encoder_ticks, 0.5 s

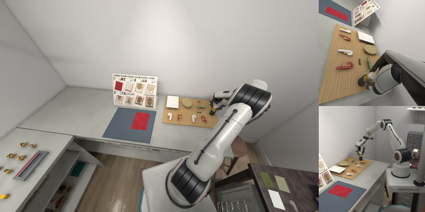R joints 62 46 71 16 83 -132, 476 -505 897, 0 0 -100, 87 50 0, 14, tips 22 41 176, 22 91 178, 9 62 105, -15 57 93, -30 55 85. Torso joints 498. Base. Camera 18 131 1566, 66 -20 -72, -29 -96 0
2756,2569,2853,2228,2996,542,14,22,41,176,22,91,178,9,62,105,-15,57,93,-30,55,85,498,0,0,2048

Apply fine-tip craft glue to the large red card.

2756,2568,2854,2228,2996,542,0,22,49,174,23,81,176,9,62,100,-14,57,89,-29,55,81,498,0,0,2048
